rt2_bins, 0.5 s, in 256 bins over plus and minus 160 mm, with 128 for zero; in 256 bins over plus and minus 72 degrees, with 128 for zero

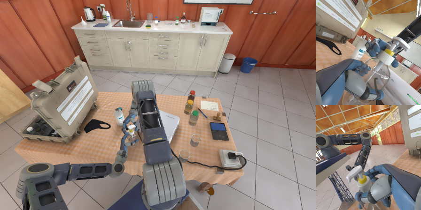R 565 -199 148, -91 25 -32, 27 96 0, 46, tips 12 10 104, 20 69 105, 5 69 105, -8 34 55. L 563 -203 81, 7 -99 -10, -100 -7 0, 58, tips 13 -2 104, 18 -73 105, 4 -74 105, -10 -75 102. Camera 125 -51 830, 54 -44 -72, -63 -77 0

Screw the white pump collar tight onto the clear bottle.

0 128 129 128 129 128 138 157 128 134 128 128 120 128 128 122 128 128 128 128 128 128 128 128 128 128 117 128 128 128 128 128 128 128 128 128 128 128 128
